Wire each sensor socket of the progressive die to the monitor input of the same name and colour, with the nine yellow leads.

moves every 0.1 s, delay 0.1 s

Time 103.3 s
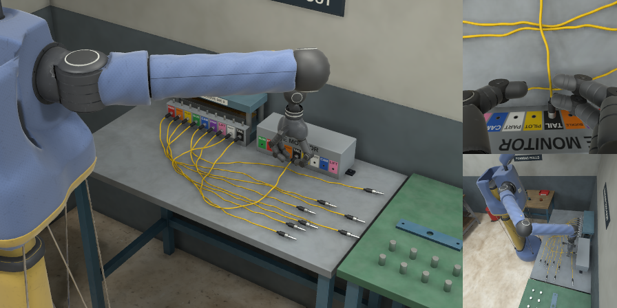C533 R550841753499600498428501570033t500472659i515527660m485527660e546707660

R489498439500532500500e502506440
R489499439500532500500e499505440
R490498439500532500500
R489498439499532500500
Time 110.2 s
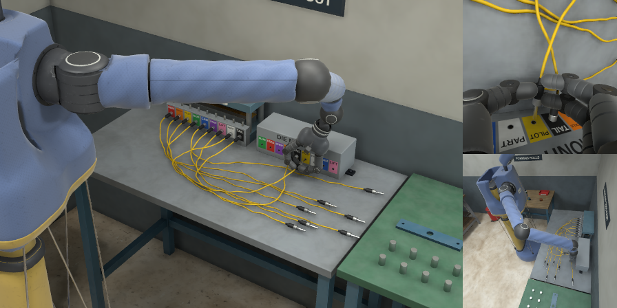C533 R556848758463592516419460543004t500485658i515511659m485512660e546712655

R505498509
R506498511
R506498512
R507498513501501500500
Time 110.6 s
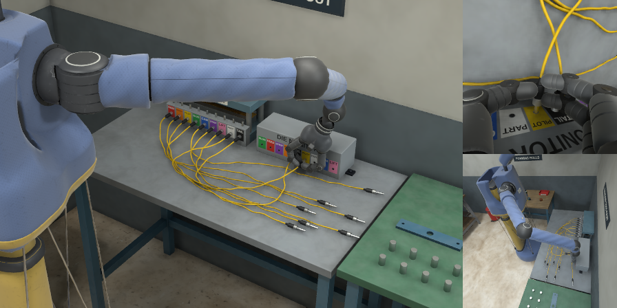C533 R559848762463591516419460543004t500486658i515511660m485512660e545713661

R509498515
R510498517501500499500
R507498512t500519488i500484491m500483491
hold
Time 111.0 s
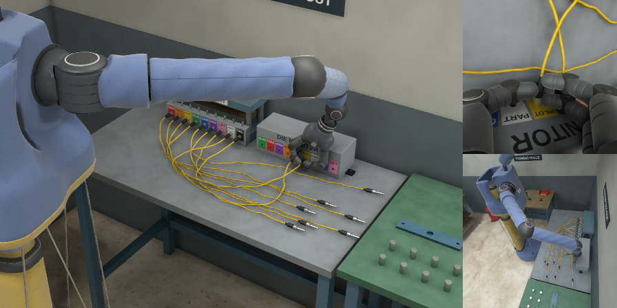C533 R561848765463591517419460543004t500486658i515511660m485513660e545714664

hold
R504498507m500482490
R502498505t500511492i500490493m500489493
R500498503t500498498i500504498m500503498
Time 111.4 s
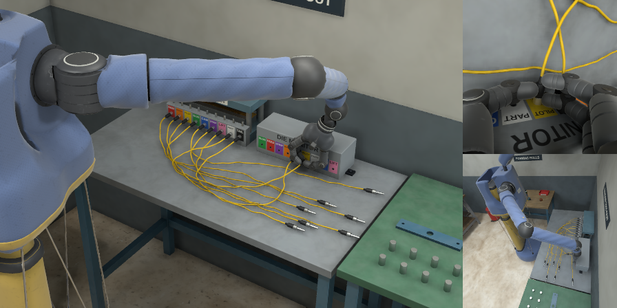C533 R561848765464592518419460543004t500486659i515511660m485513661e545714664

R499498502t500488500i500514500m500512500
R498497501t500486501i500515501m500513500
R498496499t500486502m500513501
R499491498t500491501i500504500m500510500e498496508
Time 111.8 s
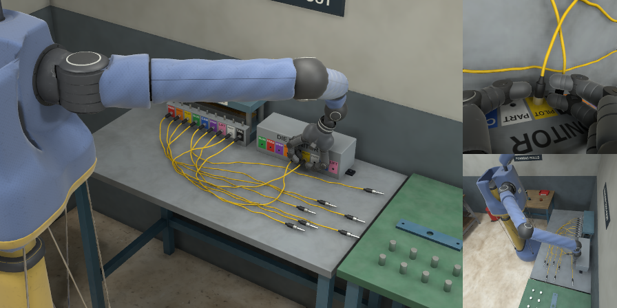C533 R561848765464592518419460543027t500475658i515524660m485523660e545714662

R500486496t500494500
R499486494t500491502i500498499m500500499
R496490491499502500500t500503499i500492497m500490497
R493489481497509500500t500514495i500487494m500484494
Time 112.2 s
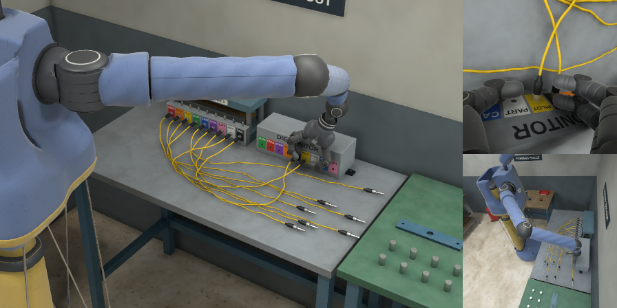C533 R561844763464592518419460543040t500465660i515525659m485529659e545711660

R491489468495517499500t500500499i500503501m500499501
R489490456493525498500t500500501i500507503
R487492447491531497500t500499502e500498439
R486494443490535497500e497498439
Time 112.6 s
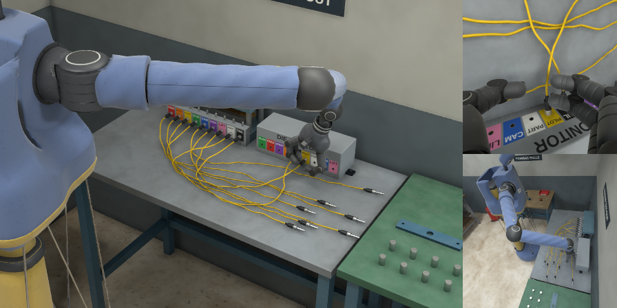C533 R557840745474595520440468574032t500471659i515525660m485525659e546710634

R485497442490537498500e494500442
R486498442490537498500
R486498442489537497500
R486499442489537497500
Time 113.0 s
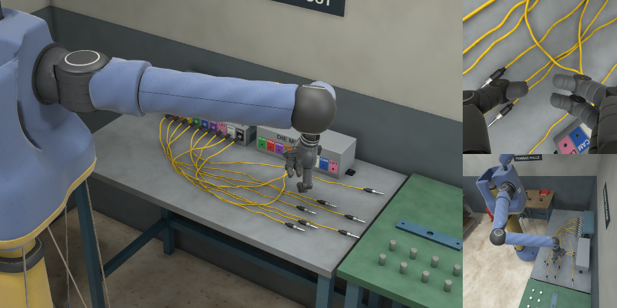C533 R553840722487598517483481597031t500473659i515526660m485526660e544709613

R486500441489537497500
R487505444490536498500
R488513448490534498500
R491521460492525498500
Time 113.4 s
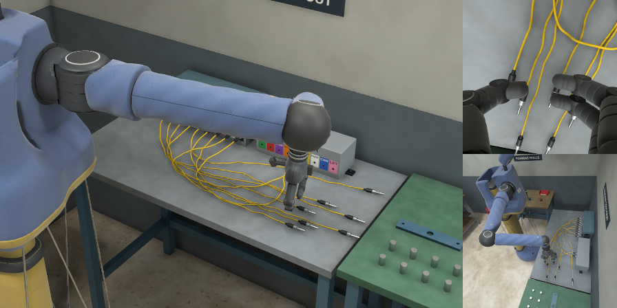C533 R547842697497600507537495593031t500473659i515526660m485526660e539710595

R494523475495515499500
R497517488497508499500
R498509496
R498503499
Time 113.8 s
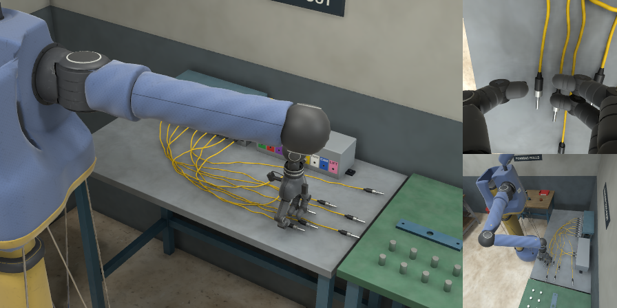C533 R546851687500600500556500583031t500473659i515526660m485526660e538711593

hold
hold
hold
R498501499t500504500i500497500m500497500
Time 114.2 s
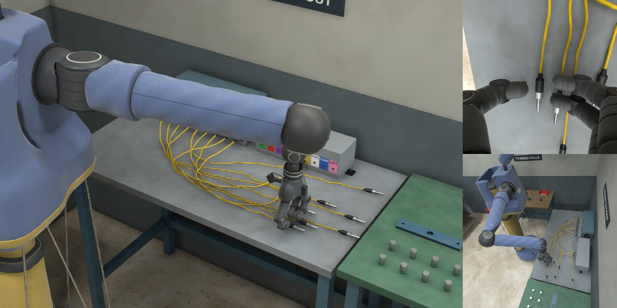C533 R546852687500600500556500583031t500473659i515526660m485526660e538711594

R497504499t500506500i500495500m500496500
R497506499m500496500
R498506499t500503500i500495500m500496500
R497504497t500498500i500500501m500500501
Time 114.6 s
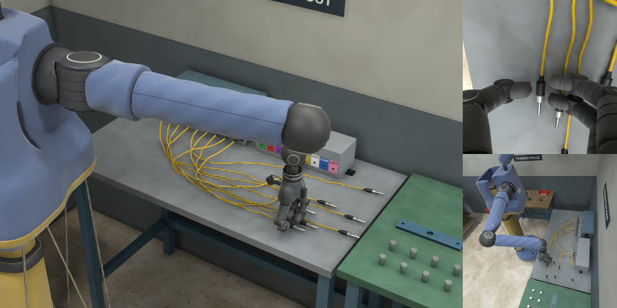C533 R545854687500600500556500583021t500478659i515521660m485522660e538711594

R495502494t500503498i500497499m500497499
R493501491t500509495i500492496m500492497
R493502491t500513493i500489494m500489495
R495501494t500510496i500491497
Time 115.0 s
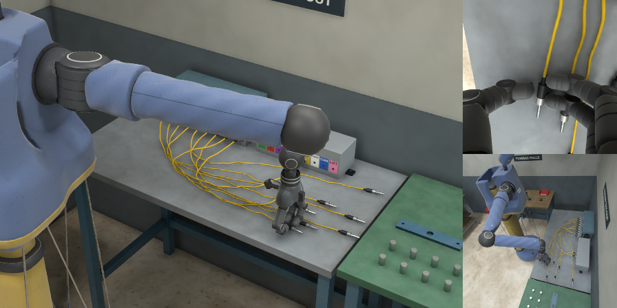C533 R543856684500600500555500583010t500484655i515515658m485516658e538711593

Rt500495504i500505503m500503503
Rt500494504i500506504m500504503
Rt500493504i500507504m500505504
Rt500500501i500501501m500503503
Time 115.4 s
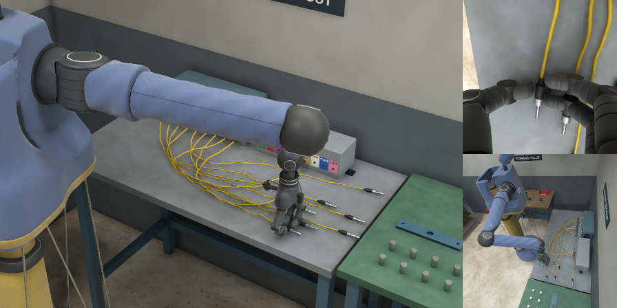C533 R543856683500600500555500583014t500481659i515518660m485517659e537711592

R500501499t500507500i500494500m500496501
R500502499i500494499
R499503499t500506499i500494499m500495499
Rt500499499i500499499m500501500
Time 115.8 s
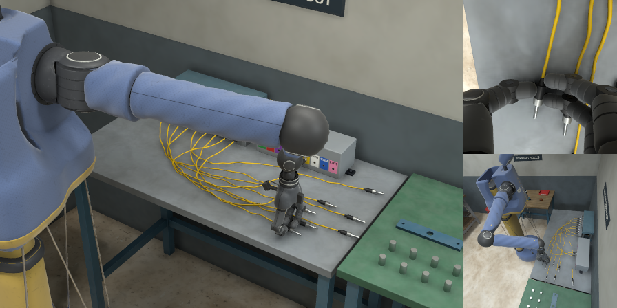C533 R543857683501600501555499583008t500485659i515514660m485515660e537711592

Rt500507495i500494497m500495498
Rt500514491i500488494m500489495
Rt500518488i500485492m500485492
Rt500517489
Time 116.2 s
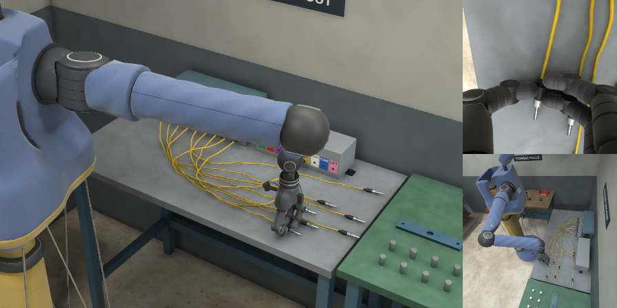C533 R543857683500600500555500583005t500486657i515513659m485514659e538711592

hold
R500493499
R500482499
R499472504499498500500t500515490i500487493m500486493
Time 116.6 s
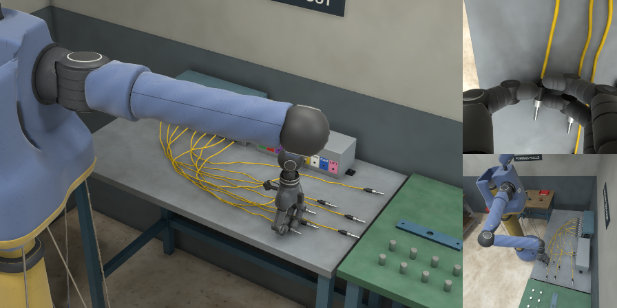C533 R543855683500600500556500583005t500486657i515512659m485514659e537711592

R498467509498495500500t500512493i500489495m500489495
R498470523496488500500t500514492i500488494m500488494
R498477540493478501500t500516490i500486493m500486493e518500551
R498487551491472501500t500518489i500485492m500484492e522498572
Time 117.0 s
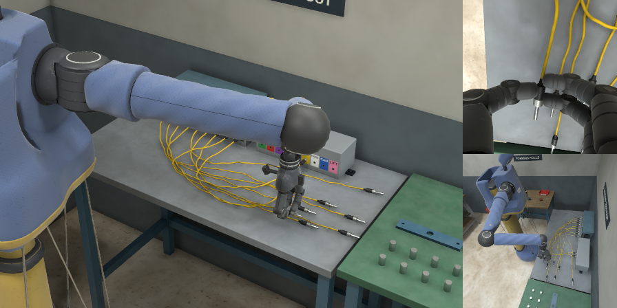C533 R542843690500600496543503590005t500486658i515513659m485514659e538710593

R498494554491472500500
R498497552491472500500
R496498551491471500500i500484491
R496498551491471500500
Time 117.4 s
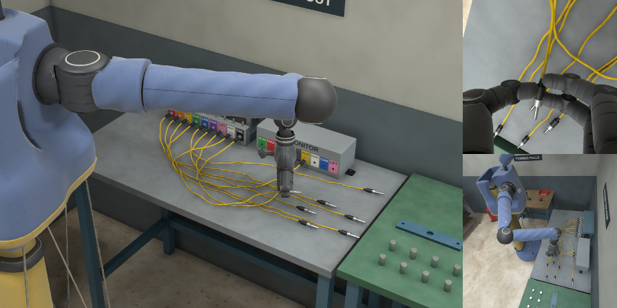C533 R542841715504598482496518598004t500487658i515512660m485514660e546710634

R496499553491470500500
R496499554491470500500
R496501555491470500500
R496505556491469500500
